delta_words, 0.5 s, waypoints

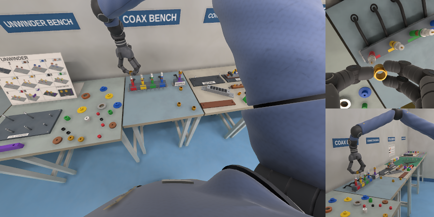R -215 417 661, 9 100 -3, 94 -10 -33, 14, tips 0 -21 158, 15 16 161, -15 16 160. Base. Camera 565, 0 77 64, 100 0 0

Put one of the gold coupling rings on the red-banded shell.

R left 7 down 4 away 6 close 14t500507497i500492496m500494497 B500500500
